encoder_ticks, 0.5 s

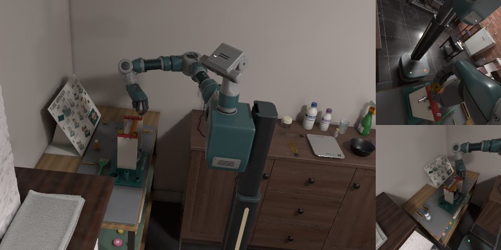R joints 112 68 -115 87 131 -103 -117, 423 -341 277, 0 1 -100, -73 68 0, 19, tips 15 30 124, 24 64 125, 6 64 125, -10 42 56, -22 42 51. Torso joints 712. Base. Camera 209 1233 1194, -1 -85 -52, -99 -5 10
3317,2823,737,3043,3535,872,714,19,15,30,124,24,64,125,6,64,125,-10,42,56,-22,42,51,712,0,0,2048

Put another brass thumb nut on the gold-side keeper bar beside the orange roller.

3307,2824,731,3044,3530,885,705,4,16,43,121,23,59,124,6,59,123,-11,42,56,-22,42,51,713,0,0,2048
